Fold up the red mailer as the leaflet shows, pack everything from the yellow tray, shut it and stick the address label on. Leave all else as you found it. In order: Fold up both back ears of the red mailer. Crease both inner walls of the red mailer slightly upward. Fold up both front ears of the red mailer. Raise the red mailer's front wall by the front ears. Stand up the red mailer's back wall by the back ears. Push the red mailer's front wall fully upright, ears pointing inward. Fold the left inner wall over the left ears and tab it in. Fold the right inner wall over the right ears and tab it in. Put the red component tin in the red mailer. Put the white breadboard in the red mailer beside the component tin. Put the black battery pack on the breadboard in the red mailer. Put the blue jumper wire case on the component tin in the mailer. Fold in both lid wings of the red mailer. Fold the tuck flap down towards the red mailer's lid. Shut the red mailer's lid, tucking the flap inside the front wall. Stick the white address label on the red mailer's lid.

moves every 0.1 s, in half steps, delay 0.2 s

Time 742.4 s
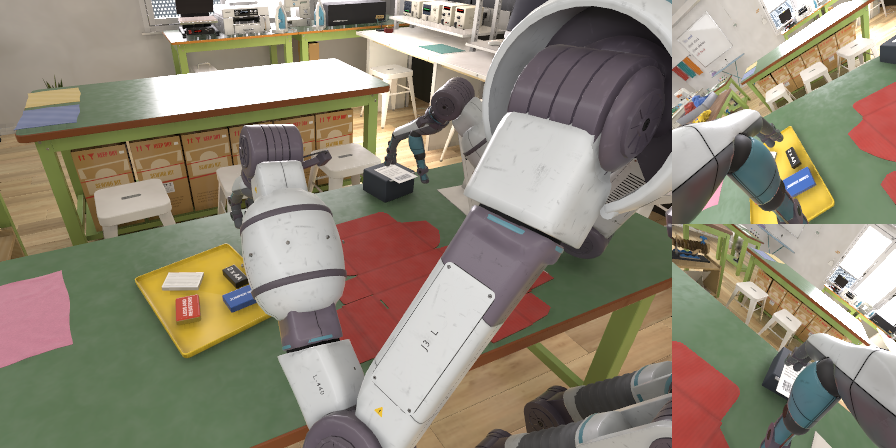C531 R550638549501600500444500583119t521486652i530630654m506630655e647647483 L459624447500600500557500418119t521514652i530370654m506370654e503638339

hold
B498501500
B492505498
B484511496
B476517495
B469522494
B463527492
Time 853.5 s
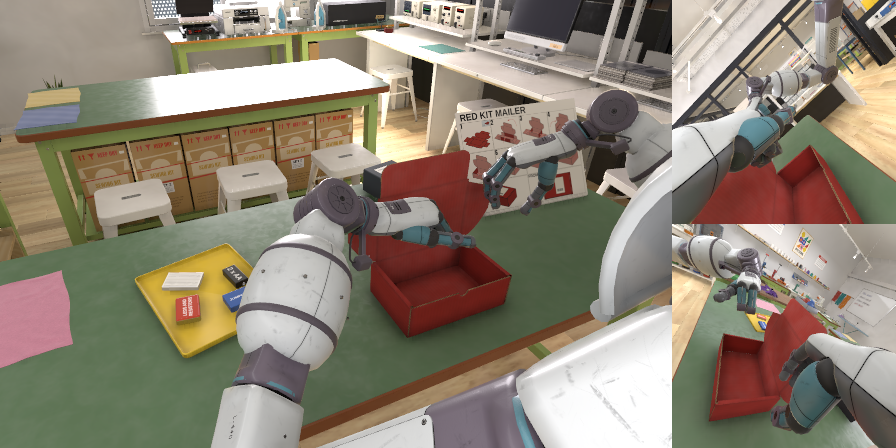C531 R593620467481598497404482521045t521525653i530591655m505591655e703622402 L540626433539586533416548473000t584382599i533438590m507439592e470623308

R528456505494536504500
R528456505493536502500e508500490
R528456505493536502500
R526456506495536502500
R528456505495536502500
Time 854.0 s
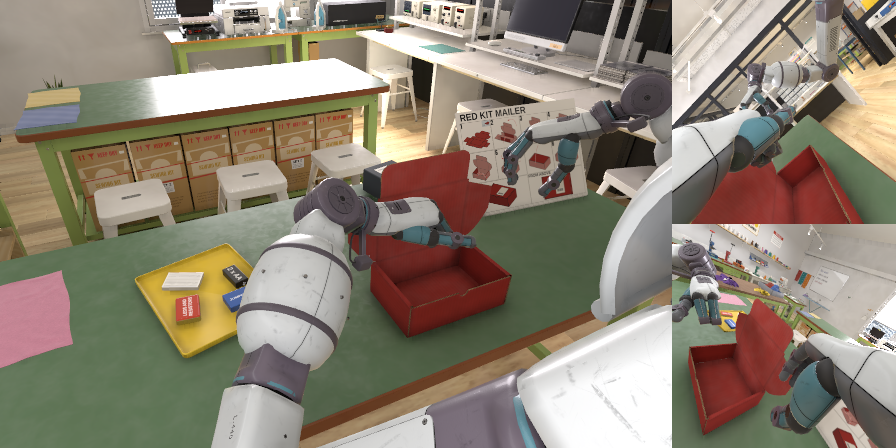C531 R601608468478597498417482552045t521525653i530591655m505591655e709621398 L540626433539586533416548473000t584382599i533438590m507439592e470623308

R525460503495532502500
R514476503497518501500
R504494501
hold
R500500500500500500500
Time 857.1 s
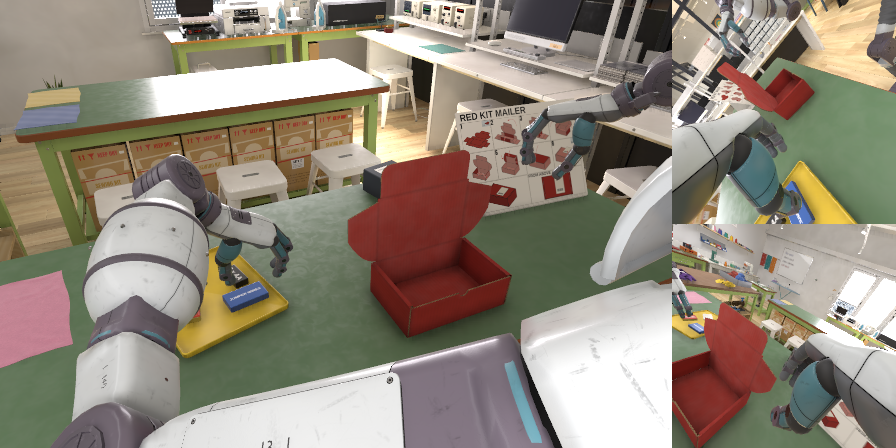C531 R606599470476597501433483572045t521525653i530591655m505591655e710620398 L452636433493597523406501466070t522488653i530398654m506397654e451597308

L377504529500500504500
L389502525
L426500518
L463500511
L488502504
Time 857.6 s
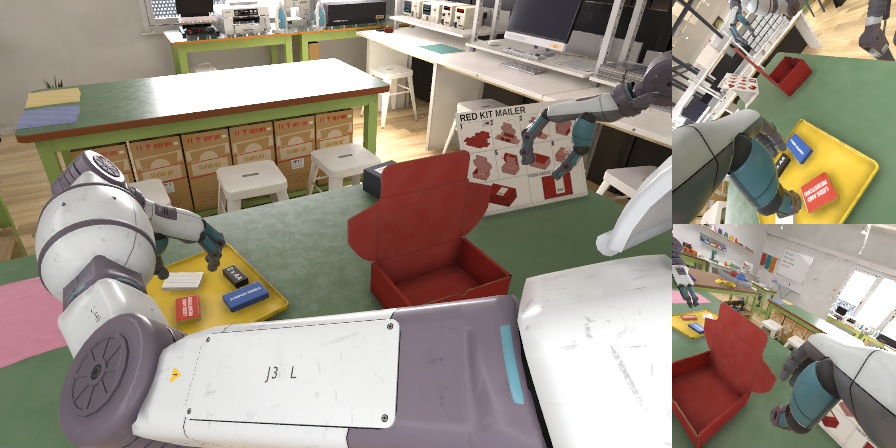C531 R606599470476597501433483572045t521525653i530591655m505591655e710620398 L419638439494597523406502467072t522489653i530396654m506396654e451587328

hold
hold
hold
L507542505500508500500e509504514
L513584505500514500500e521512530
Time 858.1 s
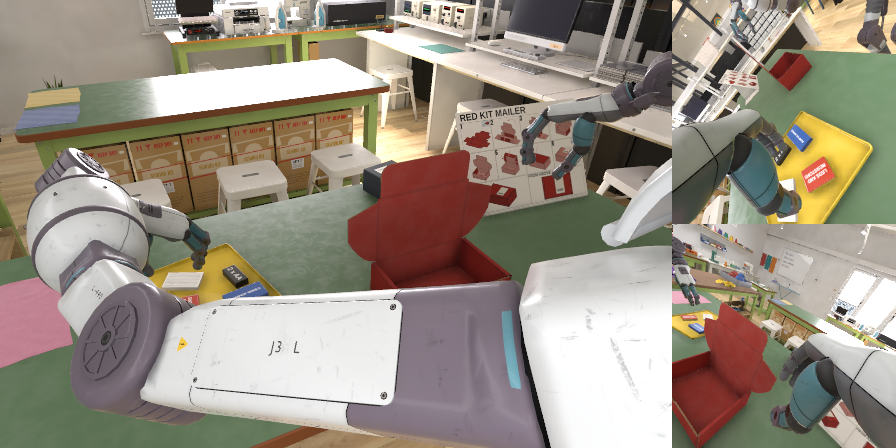C531 R606599469476597501433483572045t521525653i530591655m505591655e710620398 L414638440492597523406500467072t522489653i530396654m506396654e452585332

L515600506500512500500
L509586504500508500500
L506574502
L504562501
L502538501
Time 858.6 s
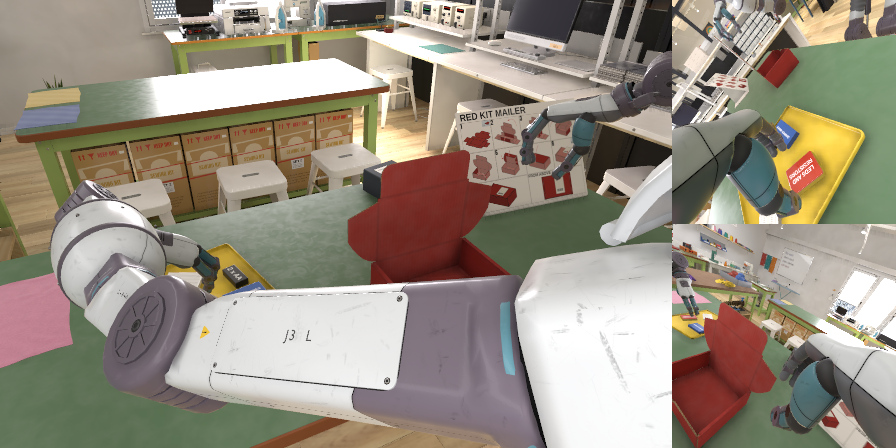C531 R606599470476597501433483572045t521525653i530591655m505591655e710620398 L417656441494597523403500475072t522489653i530396654m506396654e457588339

hold
hold
hold
Lt500496500i500504500m500503500
Lt500495500i500505500m500505500
Lt500495500i500505500m500505500
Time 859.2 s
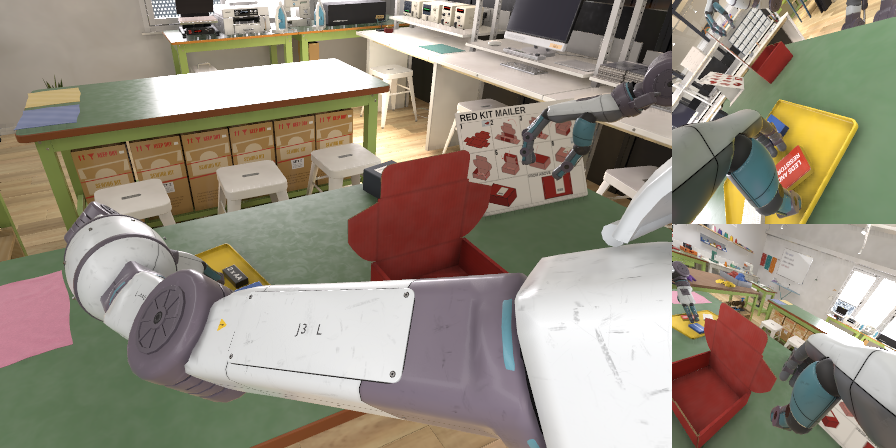C531 R606599469476597501433483572045t521525653i530591655m505591655e710620398 L417664442495597523403501475072t522489653i530396654m506396654e460589342

Lt499496500i500505500m500505500
Lt499496500i500505500m500505500
Lt500496500i500505500m500505500
Lt500496500i500505500m500505500
Lt500496500i500505500m500505500
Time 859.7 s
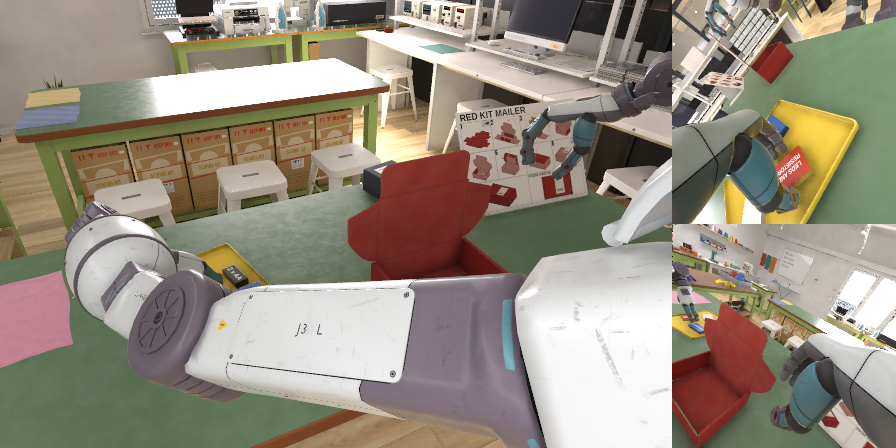C531 R606599470476597501433483572045t521525653i530591655m505591655e710620398 L417664442495597523403501475060t521482653i530400654m506404654e460589342

Lt500496500i500505500m500505500
Lt500496500i500505500m500505500
Lt500501500i500505500m499500500
Li500505500m500499500
Li500505500
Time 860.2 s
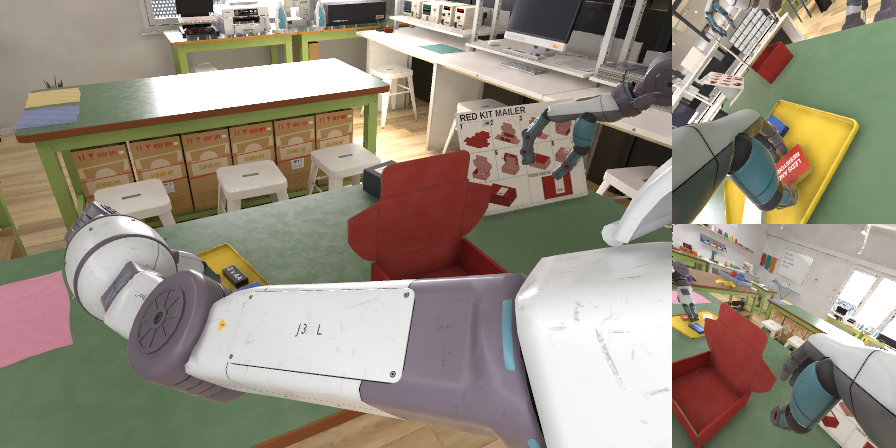C531 R606599470476597501433483572045t521525653i530591655m505591655e710620398 L418664442495597523403501475050t521478653i529405655m506410655e460589342

Li501505500
Li501505500
Li500505500
Lt500496500i500502500m500501500
Lt501490499i500504499m500503499
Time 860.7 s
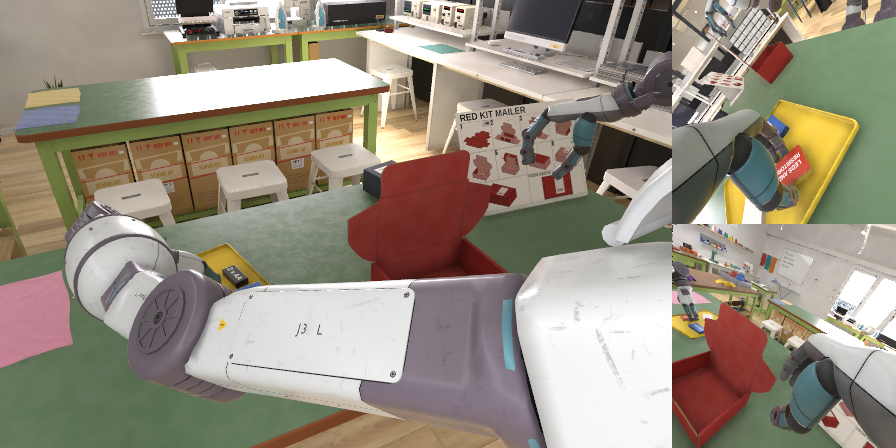C531 R606599470476597501433483572045t521525653i530591655m505591655e710620398 L418664442495597523403501475049t521479653i530410655m506409655e460589342

Lt501485498i500508498m500505499
Lt501485498i500510498
Li500511498m500506499
Lt501486498i500511498
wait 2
L499472497
L501440496
L517420496
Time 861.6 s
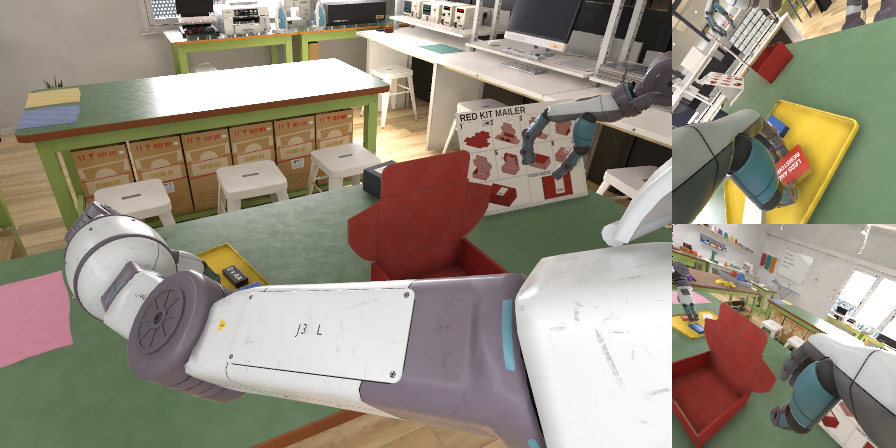C531 R606599470476597501433483572045t521525653i530591655m505591655e710620398 L418664442495597523403501475045t522476653i530411655m506411655e460589342

L540426490e472504440
L569440484500498500500
L592456478501496498500
L613472474501496498500
L623478471
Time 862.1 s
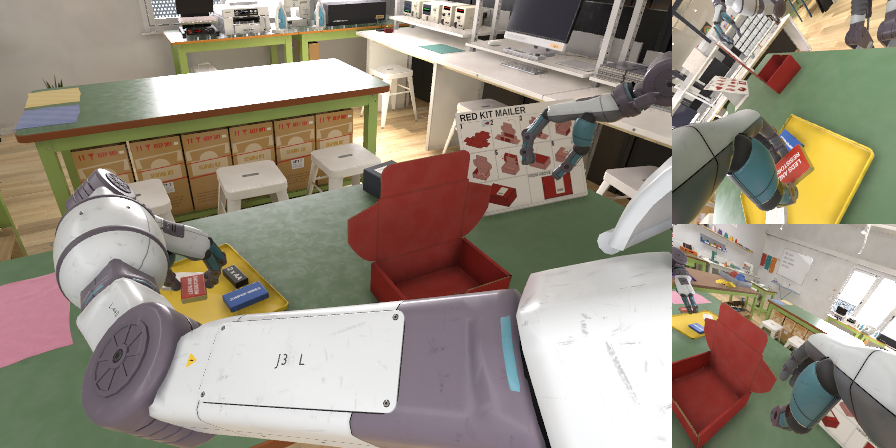C531 R606599470476597500433483572045t521525653i530591655m505591655e710620398 L425647440493597523403499474045t522476653i530411655m506411655e453591328

L628482469500498496500
L628482471500496496500e499520442
L628482471e498516450
L628480471501496496500e502516458
L629484471e506518468
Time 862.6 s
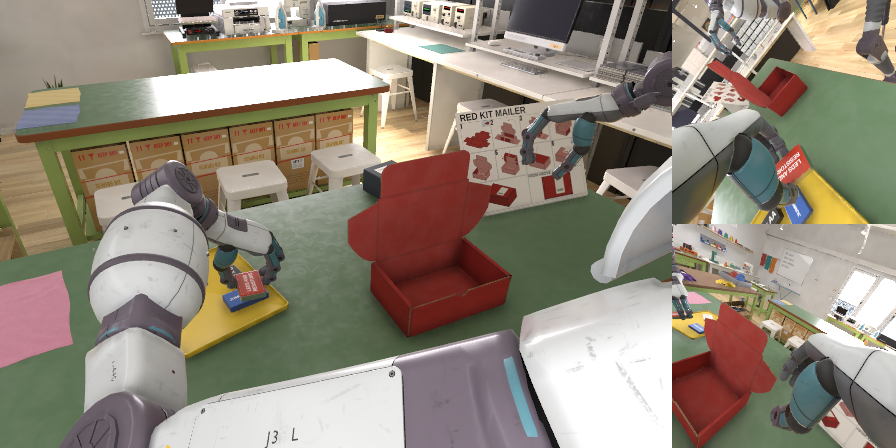C531 R606599470476597500433483572045t521525653i530591655m505591655e710620398 L456641433492597523404498471045t522476653i530411655m506411655e452599309

L628482475499496497500
L625486487499496497500
L624490501
L622494522501498498500
L620498539501496498500
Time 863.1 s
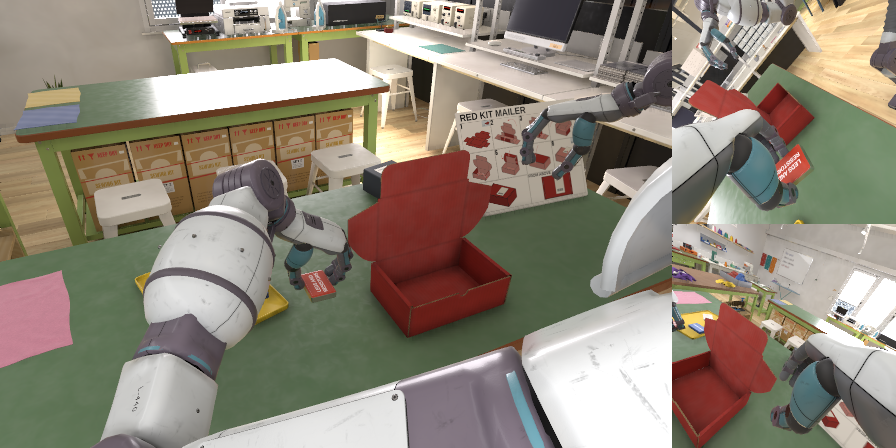C531 R606599469476597501433483572045t521525653i530591655m505591655e710620398 L490636427491597522406499467045t522476653i530411655m506411655e453603302

L620502549
L620504551501496498500
L619504553
L619504553501496498500
L616504554
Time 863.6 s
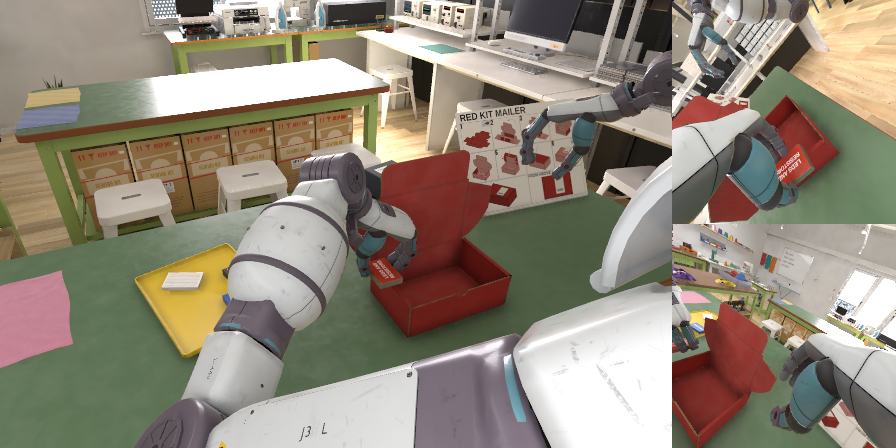C531 R606599470476597501433483572045t521525653i530591655m505591655e710620398 L522636437491597522407499464045t522476653i530411655m506411655e463611318

L613508553502496501500
L598520547
L579536535502498501500
L550558522
L526574510
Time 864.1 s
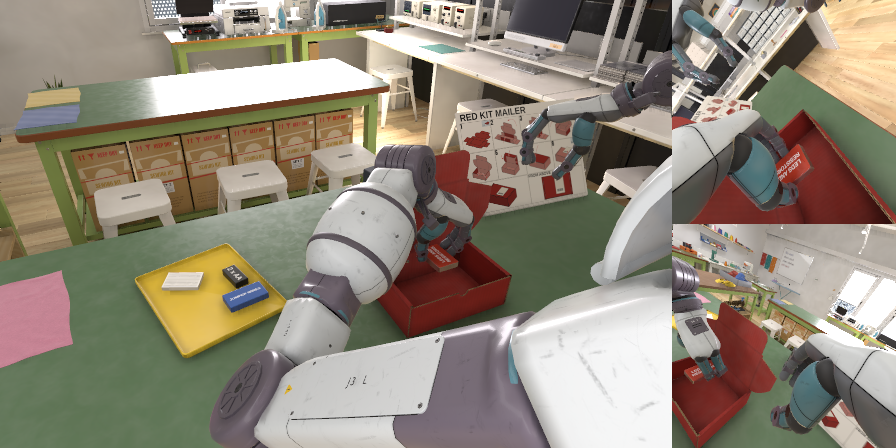C531 R606599470476597501433483572045t521525653i530591655m505591655e710620398 L551638451490597521408499461045t522476653i530411655m506411655e479617339

L507582503
L499578502
L498568499
L498554499t500485497
L499532497
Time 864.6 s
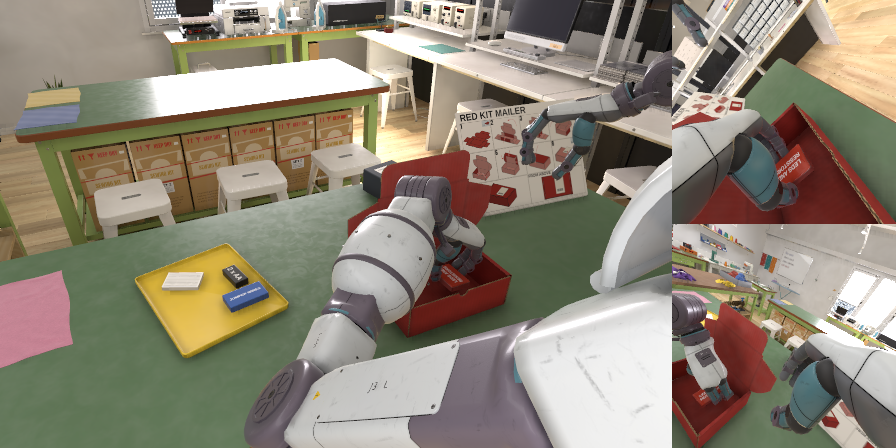C531 R606599470476597501433483572045t521525653i530591655m505591655e710620398 L559656454490597522408499461045t522476653i530411655m506411655e487624339

hold
L500500500
hold
Lt501489499i500508499m500504499
Lt500496500i500503500m500501500
Lt500501500i500499500m500499500
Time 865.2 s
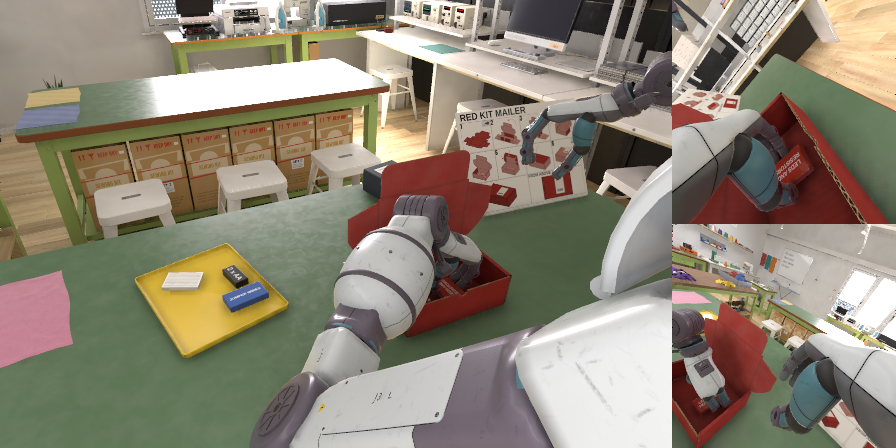C531 R606599470476597501433483572045t521525653i530591655m505591655e710620398 L558664454490597522408500461045t521476653i530411655m506411655e488626337

hold
Li500499500m500499500
Lt500500499i500499500m500499500
Lt500503500i500497500m500497500
Lt500506500i500492500m500492500
Li500492500m500492500
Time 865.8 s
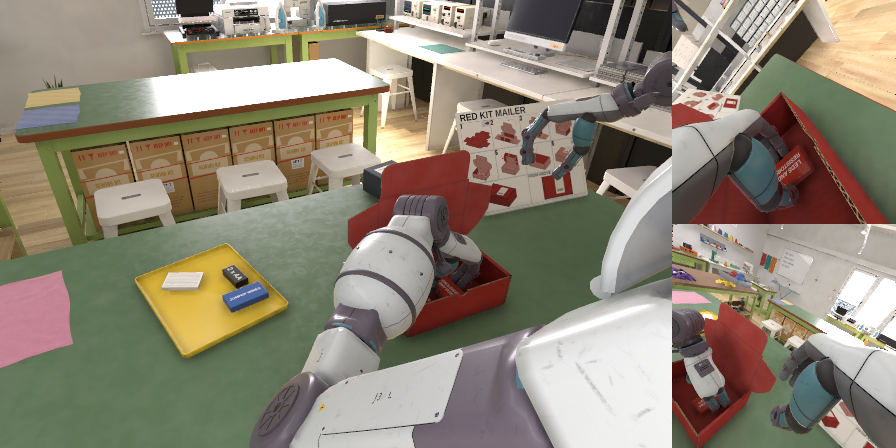C531 R606599470476597501433483572045t521525653i530591655m505591655e710620398 L558664454490597522408500461049t521479653i530409655m506410655e488626337

Lt500502500i500495500
hold
Lt501499500
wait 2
L500494500
L500470500
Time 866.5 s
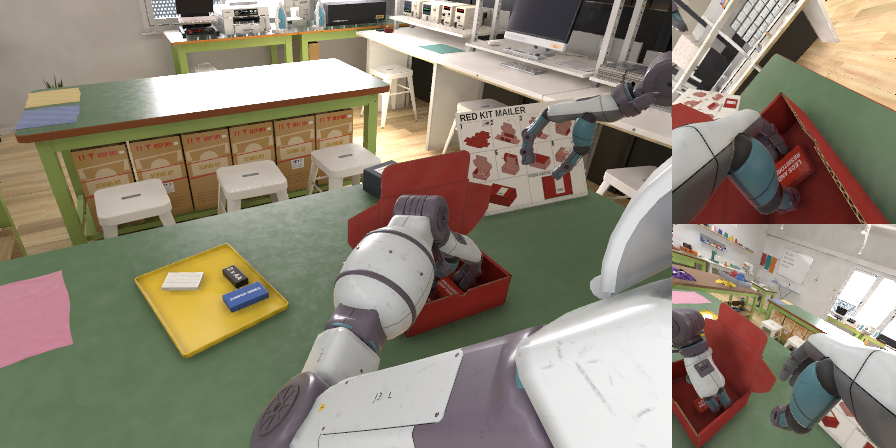C531 R606599470476597501433483572045t521525653i530591655m505591655e710620398 L558664454490597522408500461061t521483653i530401655m506401655e488626337

L500444500
L500426500
L500418500
L497410501
L499412502
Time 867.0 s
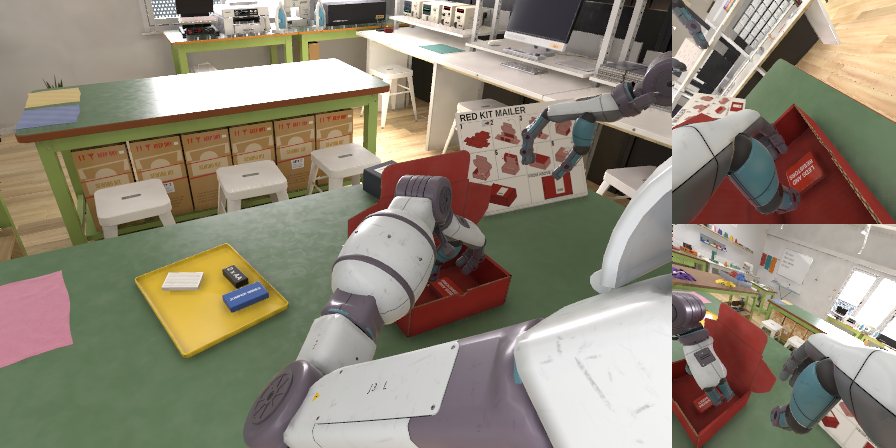C531 R606599470476597501433483572045t521525653i530591655m505591655e710620398 L559652454490597522408500460061t522483653i530401655m506401655e486623339

L500446500
L501482498
hold
hold
hold
Lt500503501i499495501m500506497
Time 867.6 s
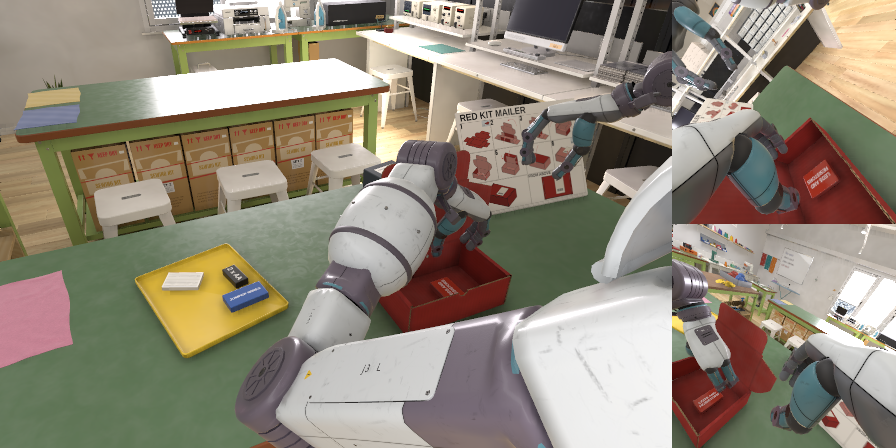C531 R606599470476597501433483572045t521525653i530591655m505591655e710620398 L558637454490597522408500460061t522483653i530401655m506401655e483618344

Lt500513501i497485501m500526485
Lt500523500i494480500m502540462
Lt501521499i493476497m502535452
Lt500518498m502517461
Lt500510498m501502480
Lm501501490
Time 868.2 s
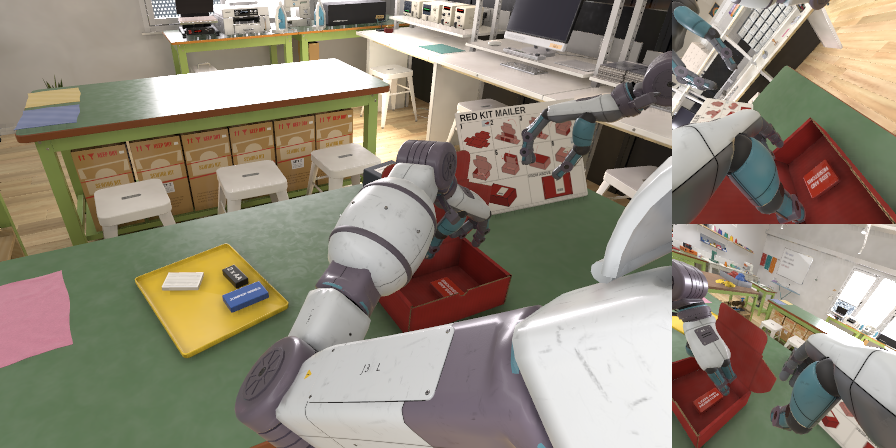C531 R606599470476597501433483572045t521525653i530591655m505591655e710620398 L558637454490597522408500460073t522504654i524378655m508442617e483618344

Lm500500494
L493500497498498499500t500494501i500502500
L452498481495488496500t500490501i500505501
L406496461492478493500t500488501i500507502
L381494447490472492500t500489500i500509501
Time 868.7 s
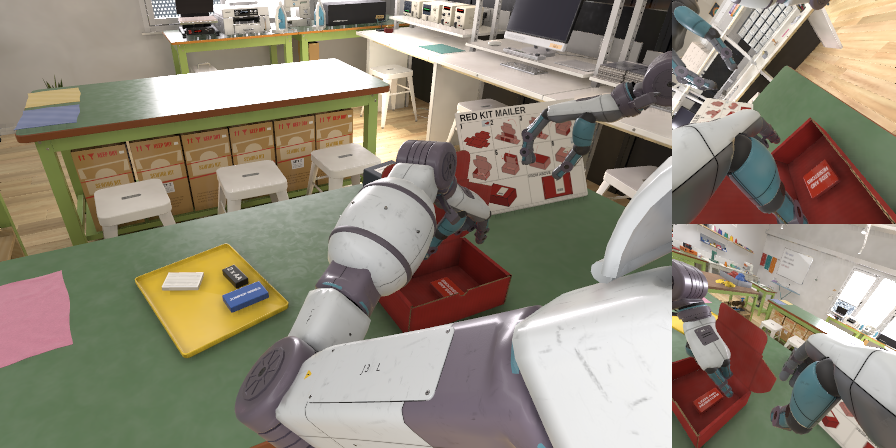C531 R606599470476597501433483572045t521525653i530591655m505591655e710620398 L558637454490597522408500460083t522512652i522371653m508445593e483618344

L378494444490472492500t500490500i500510501
L381496447488472491500t499490500i499510500
L382498450488472493500t500491499i500510500
L382496450488474493500i500511499
L380496451488474493500t500495497i500511494
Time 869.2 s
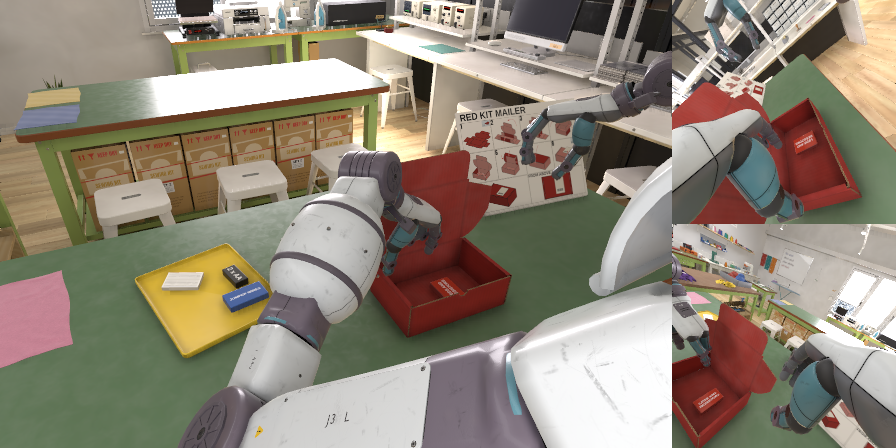C531 R606599469475597501433483572045t521525653i530591655m505591655e710620398 L530636440494599512420502440058t522494653i522386655m508445593e469616323

L381498460488472491500t500495493i499504498
L382498473490472494500i500503494
L384500495493474495500t500499503i500502501
L383500519496474499500t500502503i500500499
L383502540497474501500t500500499i500500498
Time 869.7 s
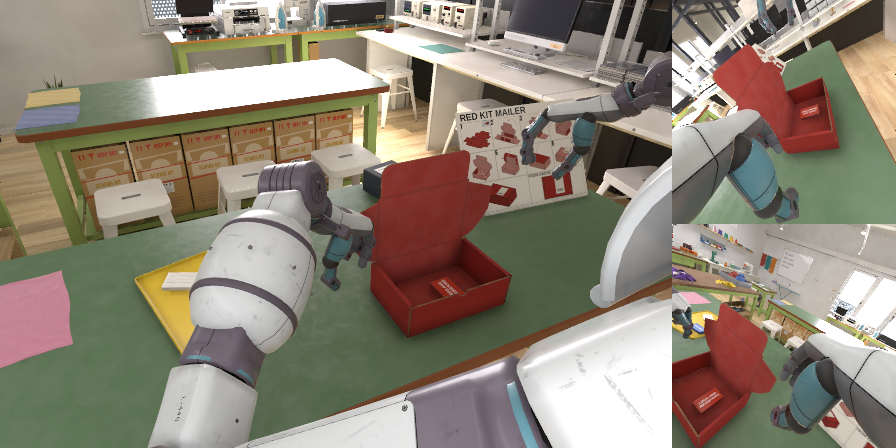C531 R606599469475597501433483572045t521525653i530591655m505591655e710620398 L499635428500600501438501422041t522483647i521399651m508445593e458610304

L384502555499476502500t498499495
L386506561501476503500t499500497
L385504562501476503500t500500498
L383504562501476503500
L383502562501474503500
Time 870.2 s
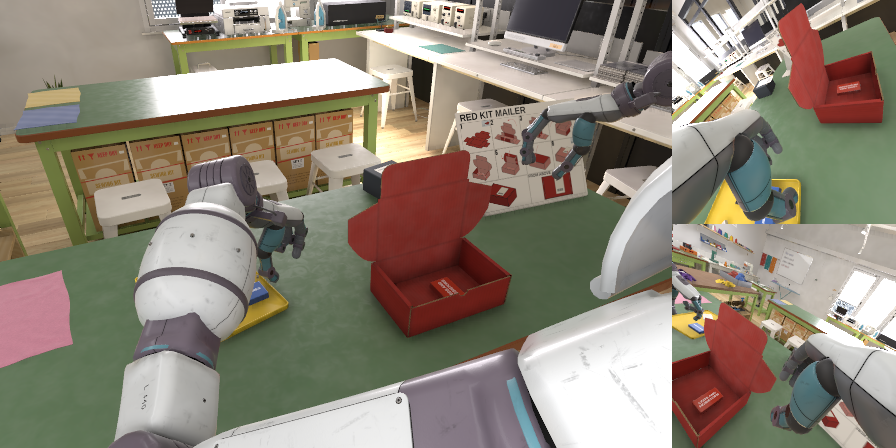C531 R606599470476597501433483572045t521525653i530591655m505591655e710620398 L468636438501600499457500410040t521484646i522400648m508445593e456605307

L383504562501474503500
L385502562500476504500
L386504561502476505500
R500500500 L386502561502474505500
L391502558500476504500
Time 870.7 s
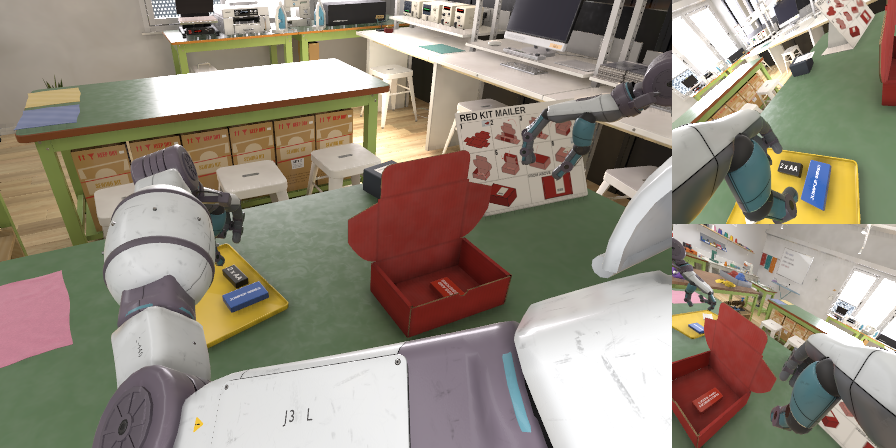C531 R606599470476597501433483572045t521525653i530591655m505591655e710620398 L437637453502600499478499402040t522483646i522400647m508445593e457600323

L404500553500480504500
L436502537502486505500
L467500519502492505500
L489500506
hold
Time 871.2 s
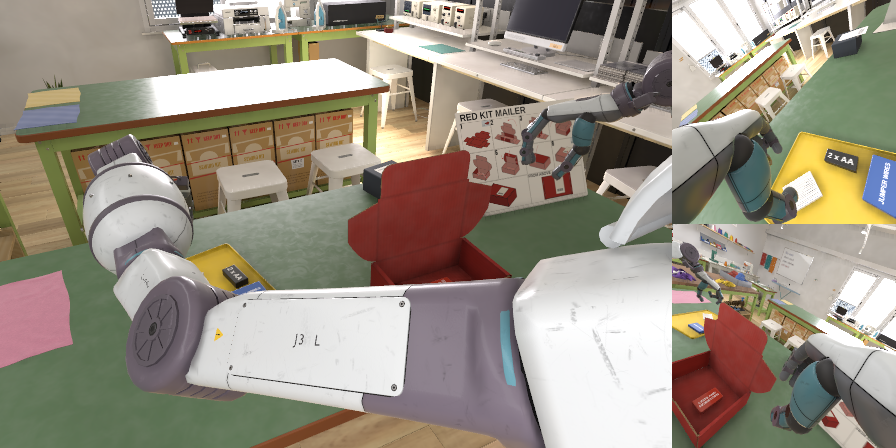C531 R606599470476597501433483572045t521525653i530591655m505591655e710620398 L411638466502600499497499400040t522483645i522400647m508445593e460589342

hold
L501500503
hold
hold
L500498500
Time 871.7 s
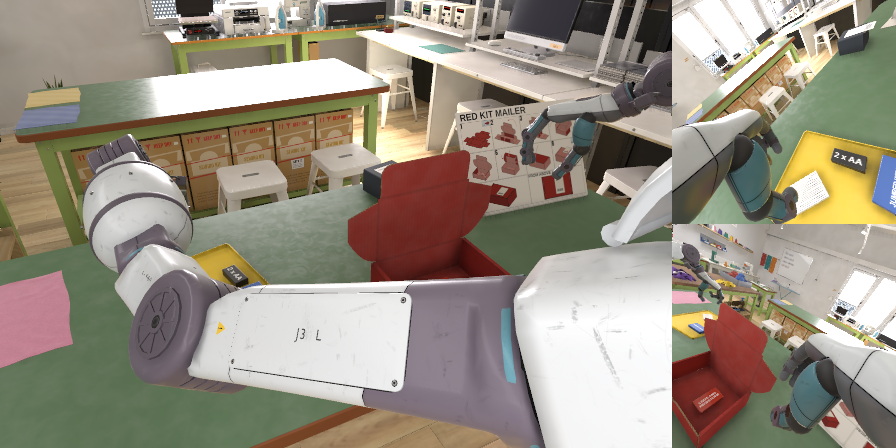C531 R606599470476597501433483572045t521525653i530591655m505591655e710620398 L409638467500600500498500400040t522483645i522400647m508445593e460589343

hold
L499498502
hold
hold
hold
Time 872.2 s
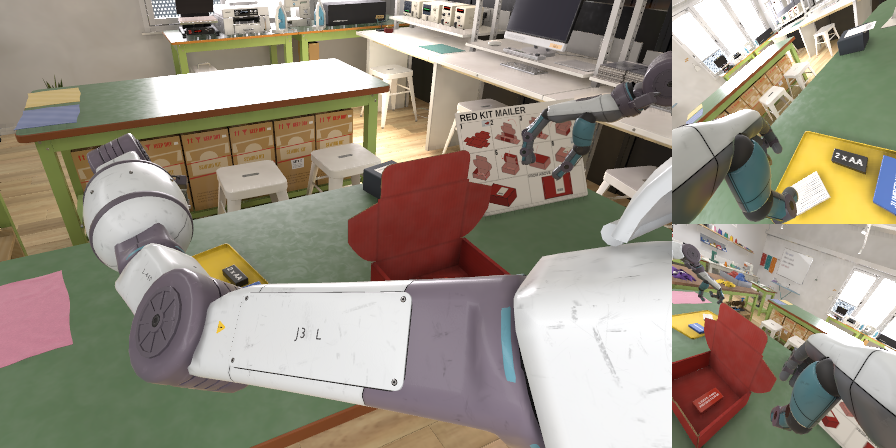C531 R606599469476597501433483572045t521525653i530591655m505591655e710620398 L409637467500600500498500400040t522483645i522400647m508445593e460588343

L494536498
L486572497e510510508
L487590495
L486578497
L492568499
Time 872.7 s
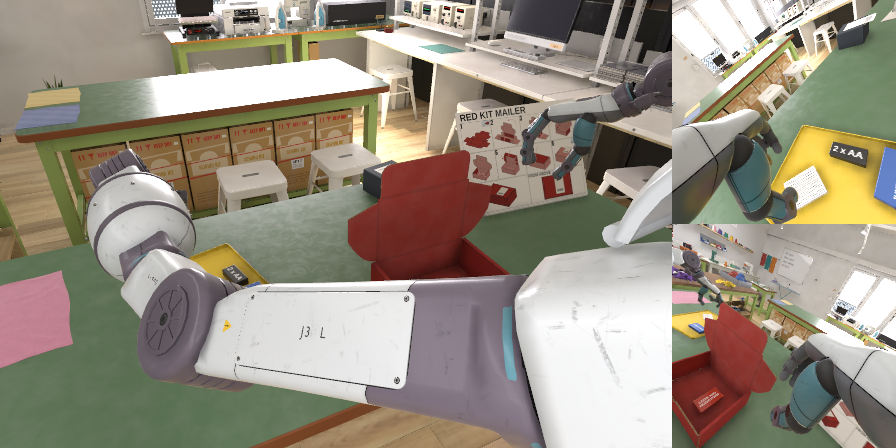C531 R606599469476597501433483572045t521525653i530591655m505591655e710620398 L408647467500600500498500400040t522483645i522400647m508445593e461589345

L498560499
L500554500
L500550500
L500532500
hold
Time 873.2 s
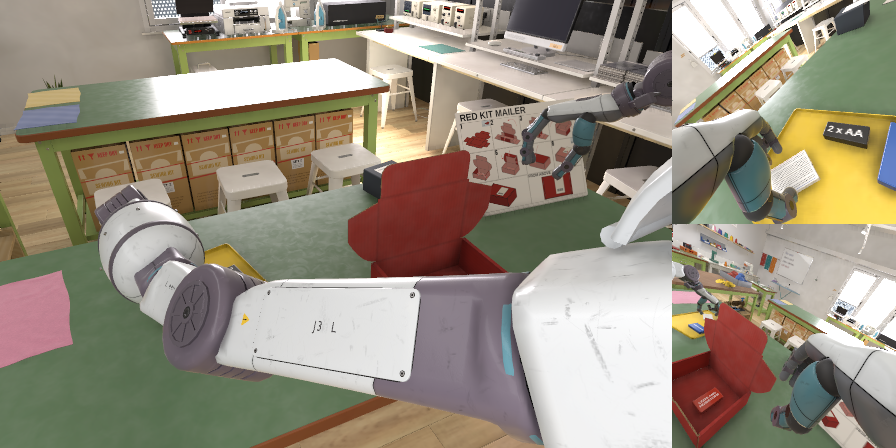C531 R606599469476597501433483572045t521525653i530591655m505591655e710620398 L407664466501600500498500400040t522483645i522400647m508445593e466592350

hold
hold
hold
L500504500t501498497i501501497
L498506499t502495492i502505492
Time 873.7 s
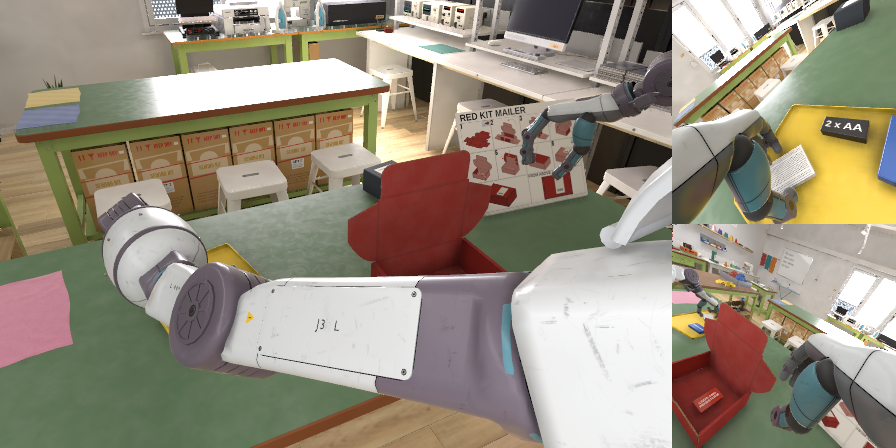C531 R606599469476597501433483572045t521525653i530591655m505591655e710620398 L407666466500600500498500400040t522484645i522400647m508445593e467592351

L500508500t502495492i502505492
L500506500t501496492i501504492
L500506500t501496495i501504495
L500506500t501496497i501504497
Lt500499500i500504499
